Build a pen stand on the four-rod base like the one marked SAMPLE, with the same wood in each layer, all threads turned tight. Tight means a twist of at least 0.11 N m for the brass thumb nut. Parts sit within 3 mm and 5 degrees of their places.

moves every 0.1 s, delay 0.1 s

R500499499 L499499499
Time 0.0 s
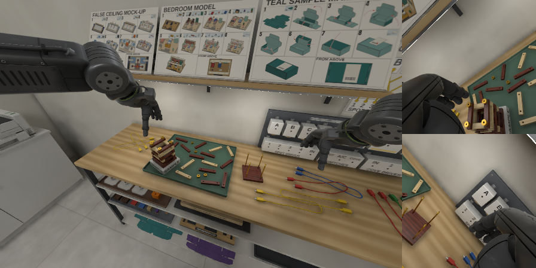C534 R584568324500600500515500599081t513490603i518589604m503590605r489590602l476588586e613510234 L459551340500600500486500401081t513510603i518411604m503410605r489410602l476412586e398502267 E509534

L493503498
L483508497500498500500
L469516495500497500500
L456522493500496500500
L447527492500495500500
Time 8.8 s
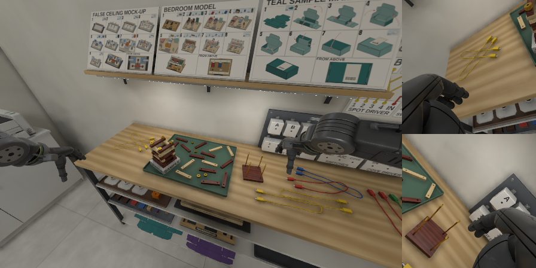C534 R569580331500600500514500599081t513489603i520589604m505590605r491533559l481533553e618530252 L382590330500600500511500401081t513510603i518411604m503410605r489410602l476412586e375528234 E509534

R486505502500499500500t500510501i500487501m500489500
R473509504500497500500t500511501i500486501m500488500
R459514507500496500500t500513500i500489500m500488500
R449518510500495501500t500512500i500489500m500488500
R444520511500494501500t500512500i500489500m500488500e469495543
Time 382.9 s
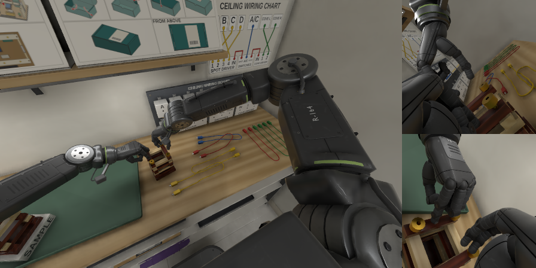C544 R459599338501600500409501541030t512518605i520560605m505561605r492534555l482533550e550529328 L443608329541587526426549453000t517463568i514459605m505463563r492466556l481467550e380565242 E475544

R495500508500475501500
R495501507500475500500
R495500507500475500500
R495500507500475500500
R495500507500475501500 Li506527483
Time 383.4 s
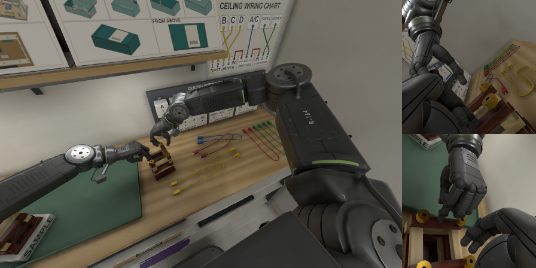C544 R458599341501600500400501507030t512518605i520560605m505561605r492534555l482533550e550535329 L443608329541587526426549453000t517463568i514459605m505463563r492466556l481467550e380565242 E475544

R495501507500475501500
R495501507500475500500
R495501507500475500500e485516502
R495501507500475500500e480514502
R495500507500475500500e478510501
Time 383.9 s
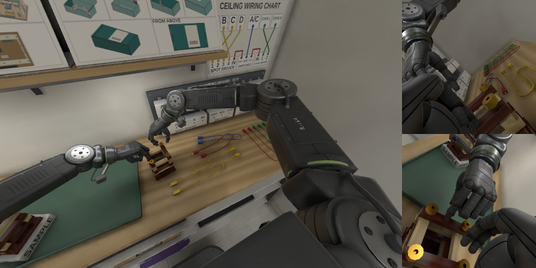C544 R456599344501600500404501472030t512518605i520560605m505561605r492534555l482533550e547544331 L443608329541587526426549453000t517463568i514459605m505463563r492466556l481467550e380565242 E475544

R494500507500475500500
R494501507500476500500
R495505506500479500500
R496509505501482500500
R497515503501488500500
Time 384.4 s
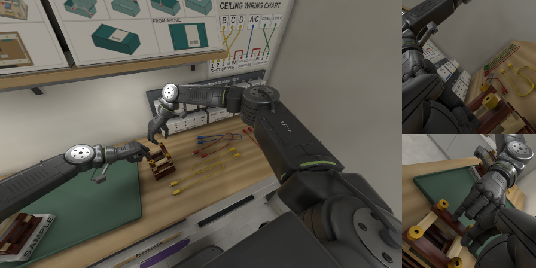C544 R455599346500600500419500441030t512518605i520560605m505561605r492534555l482533550e537549331 L443608329541587526426549453000t517463568i514459605m505463563r492466556l481467550e380565242 E475544

R498518502
R499516501
hold
R498504500
hold
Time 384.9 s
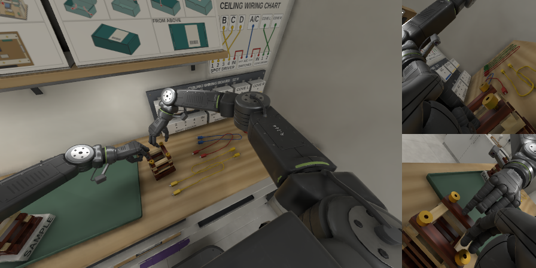C544 R454605347500600501426501433030t512518605i520560605m505561605r492534555l482533550e534553330 L443608329541587526426549453000t517463568i514459605m505463563r492466556l481467550e380565242 E475544

hold
hold
hold
R504500495
R508500492499500500500
R513501497
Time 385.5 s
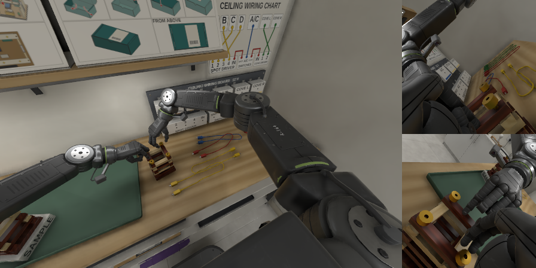C544 R455605347500600501426501433030t512518605i520560605m505561605r492534555l482533550e534553330 L443608329541587526426549453000t517463568i514459605m505463563r492466556l481467550e380565242 E475544

R513501507
R506501514
R496501517e486500499
R489501518m500493499e477498498
R485501518m499489498e473499497
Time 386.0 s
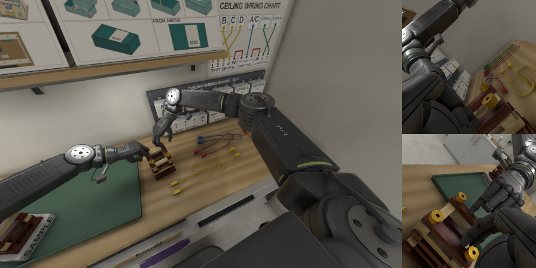C544 R458605349500600500426500433034t512518605i520560605m506568607r492534555l482533550e536553331 L443608329541587527426549453000t517463568i514459605m505463563r492466556l481467550e380565242 E475544

R483501513i498497500m499488498
R482501505i496491500m500493498
R488501491i497489499m500501500
R496500478
R508500476i501500500
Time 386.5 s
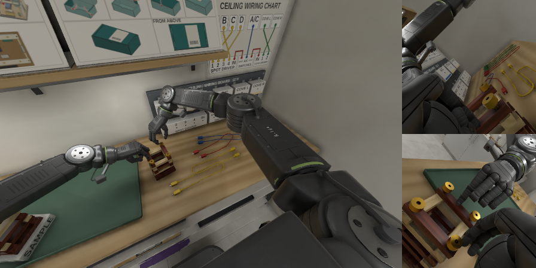C544 R452605351500600500426500433027t512518605i519560605m505557604r492534555l482533550e528553329 L443608329541587526426549453000t517463568i514459605m505463563r492466556l481467550e380565242 E475544

R517500482
R520501495m500501500 L498516498
R517501507i500501500
R506501514
R496501517m500498500
